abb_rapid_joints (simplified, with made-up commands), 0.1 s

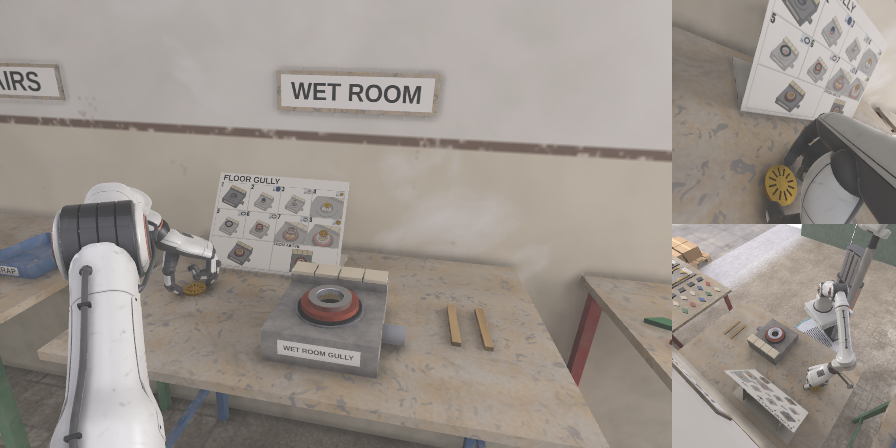R joints -61 46 60 -62 81 65, 525 594 13, 0 0 -100, 97 -24 0, 37, tips 22 26 166, 22 107 167, 9 62 106, -14 57 94, -31 56 85. Torso joints 395. Base. Camera 4 -256 548, 76 55 -35, 60 -80 3
MoveAbsJ [-61.5,46.3,59.9,-62.1,81.0,65.4], v10, fine, tool0;
g_MoveTo 37.5;
Set_thumb [21.7,25.7,166.0];
Set_index [21.5,106.8,167.0];
Set_middle [8.9,62.0,106.0];
Set_ring [-14.0,57.0,94.4];
Set_little [-30.5,55.6,84.7];
Set_torso [394.9];
Set_base [0.0,0.0,0.0];

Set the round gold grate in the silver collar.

MoveAbsJ [-61.5,46.4,60.2,-62.1,80.5,65.9], v30, fine, tool0;
g_MoveTo 37.7;
Set_thumb [21.6,25.4,166.0];
Set_index [22.2,107.0,167.0];
Set_middle [8.6,62.0,106.3];
Set_ring [-14.1,57.0,94.5];
Set_little [-29.4,55.3,84.3];
